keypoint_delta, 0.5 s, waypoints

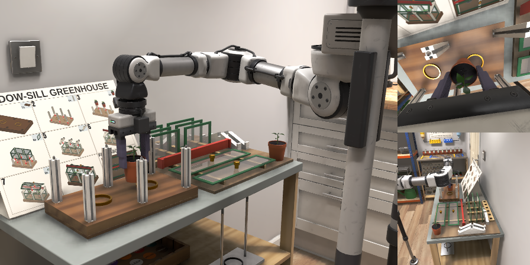R -156 339 1052, 1 100 0, 70 -1 72, 57. Base. Camera 446, 0 25 97, 100 -1 0

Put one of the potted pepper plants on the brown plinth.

R434502423503500507490501492 B500500500
